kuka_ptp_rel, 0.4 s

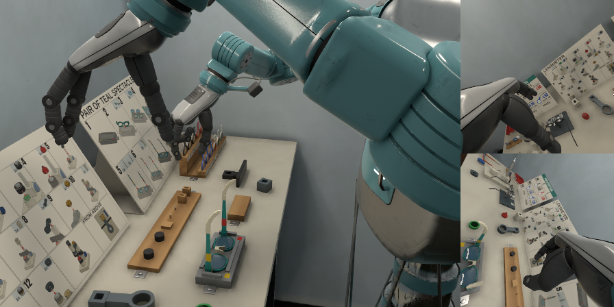R joints 62 34 -60 113 44 -79 30, 496 -89 985, 5 -7 -100, 82 57 0, 25, tips 15 19 125, 15 74 126, 7 43 74. L joints 98 58 -66 105 71 -88 44, 529 294 1177, 0 0 -100, -100 0 0, 96, tips 15 12 123, 21 -106 124, 4 -106 125. Torso joints 339. Base. Camera 383 766 1361, 3 -91 -41, -100 -4 1

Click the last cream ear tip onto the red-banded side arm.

END
